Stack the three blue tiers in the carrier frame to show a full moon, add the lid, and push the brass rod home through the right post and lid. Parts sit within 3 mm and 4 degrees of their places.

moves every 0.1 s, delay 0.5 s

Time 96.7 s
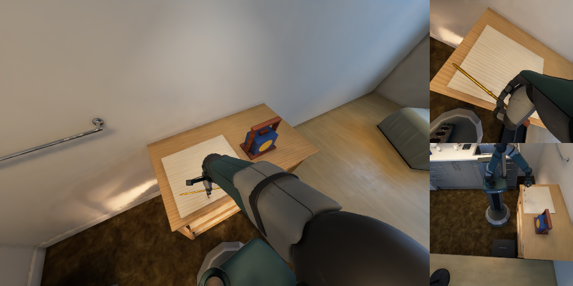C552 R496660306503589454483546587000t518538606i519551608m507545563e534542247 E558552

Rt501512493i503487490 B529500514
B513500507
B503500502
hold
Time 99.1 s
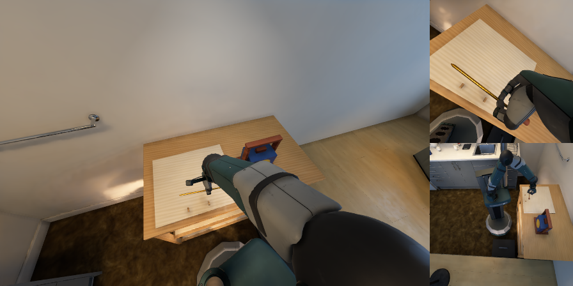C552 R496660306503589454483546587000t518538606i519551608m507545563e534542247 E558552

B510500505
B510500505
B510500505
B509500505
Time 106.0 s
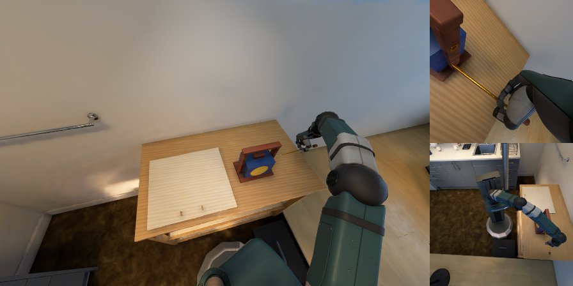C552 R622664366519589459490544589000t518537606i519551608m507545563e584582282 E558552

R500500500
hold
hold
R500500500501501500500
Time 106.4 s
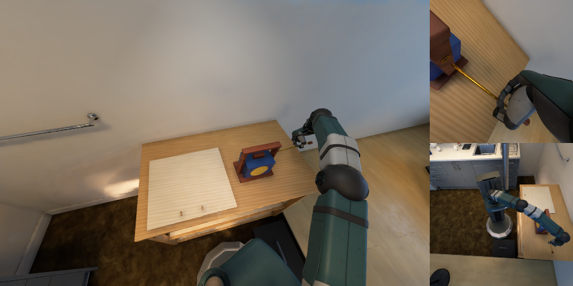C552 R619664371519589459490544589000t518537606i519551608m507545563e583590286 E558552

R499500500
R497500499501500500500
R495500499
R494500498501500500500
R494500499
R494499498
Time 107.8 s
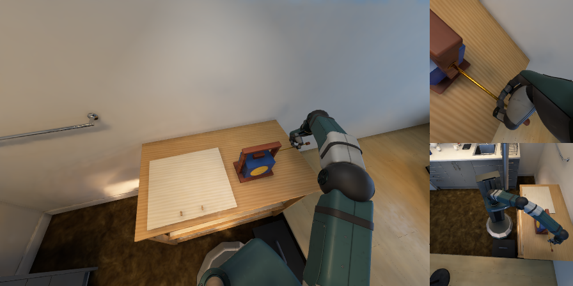C552 R615665370518590460490542590000t518537606i519551608m507545563e581584285 E558552

R498502500497500501500
R495505500494499502500
R492507500493499503500
R489508499494499503500
R482506496495500502500
R477504494
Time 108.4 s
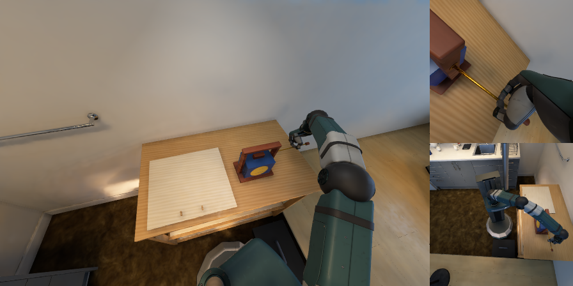C552 R615665370518590460490542590000t518537606i519551608m507545563e581584285 E558552

R476501494499500501500
R479500495
R482500496
R484500496
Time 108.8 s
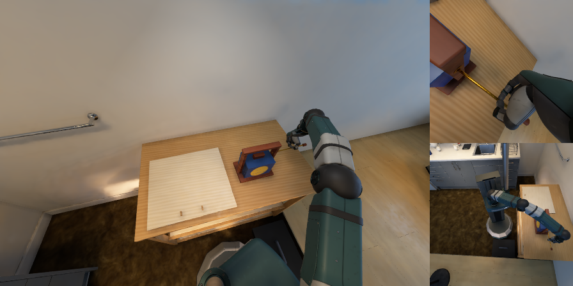C552 R611667369516587453488549586000t518537606i519551608m507545563e580591288 E558552

R483500495
R482499495
R487499497
R495500499500500500500
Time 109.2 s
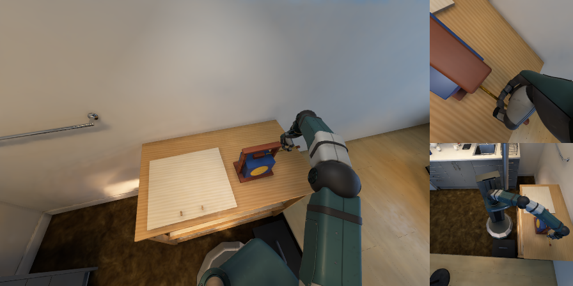C552 R602668367514586451487551585000t518537606i519551608m507545563e576586287 E558552

hold
hold
hold
Rt502508497i503489491
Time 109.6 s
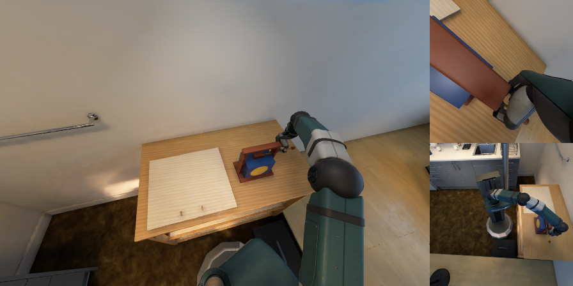C552 R595668365514586451487551585000t518537606i519551608m507545563e573581286 E558552

Rt501503499i501496497
Rt500499500i500501500
Rt500497500i500503500
Rt500495500i499505500
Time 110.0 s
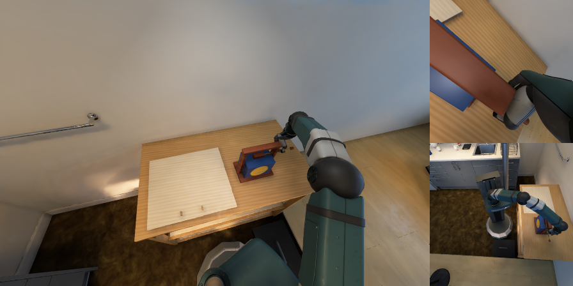C552 R594668365514586451487551585000t518537606i519551608m507545563e572580286 E558552

Rt500489500i499514499m500499505
Rt500494501i499511500m500498507
Rt500498501m500498507
R501498500i499501500m499500506
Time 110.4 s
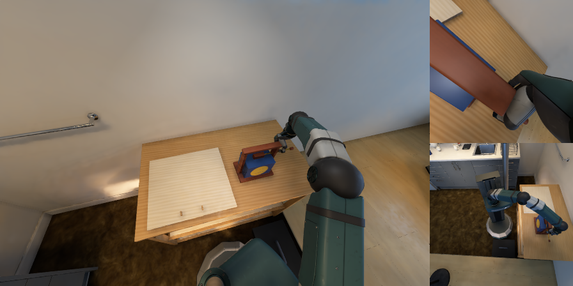C552 R594668365514586451487551585000t517536606i519552608m507545563e572580286 E558552

R504492505502500500500t500501500
R510486509503500499500m500501503
R522485507504498498500
R534489502504495497500
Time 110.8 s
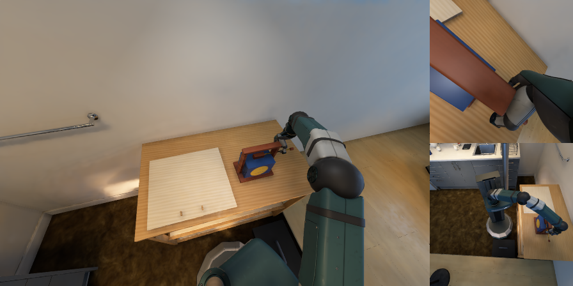C552 R594668365514586451487551585011t517528606i518564608m507543568e572580286 E558552

R541493498504493496500
R544496496503492496500
R541501495503492496500
R535506494502493496500
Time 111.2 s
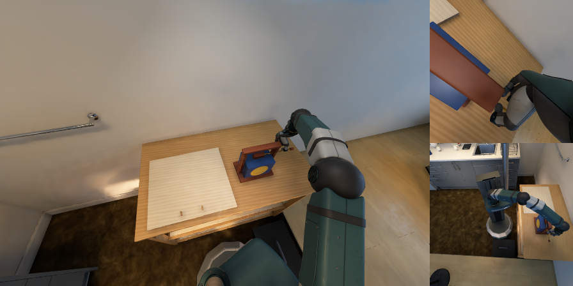C552 R597665368515587453487549586010t517529607i517565608m506543573e573580286 E558552

R518510495
R499512495
R484509494500500501500
R477503493499501501500
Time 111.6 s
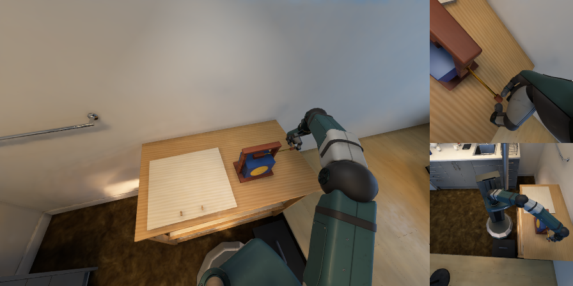C552 R614662367524588459481545587010t517529607i517565608m507543574e579581284 E558552

R472500492498502502500
R470499493497502503500
R470499494496502503500
R472500495496501502500
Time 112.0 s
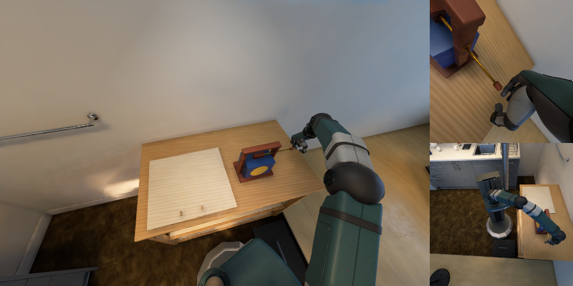C552 R619666365528588462478545587010t517529607i517565608m507543574e582581283 E558552

R478500496497501502500
R482499498497501502500
R486499499
R488500499499501501500
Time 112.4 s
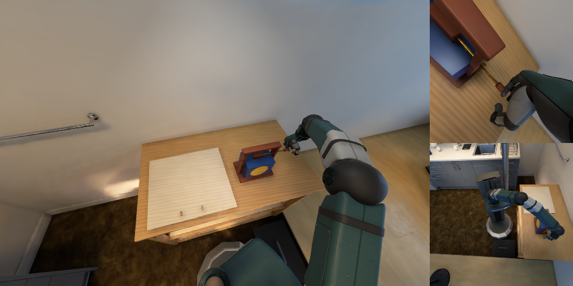C552 R607667362524588459478546586010t517529607i517565608m507543574e578576282 E558552

R489500498
R490500498
hold
hold
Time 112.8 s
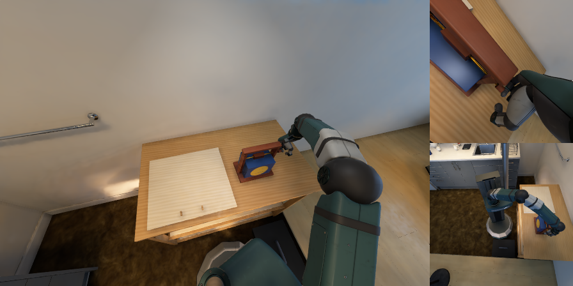C552 R598666361522586454478550584010t517529607i517565608m507543574e574574282 E558552

R499500499
hold
Rt501500500
hold
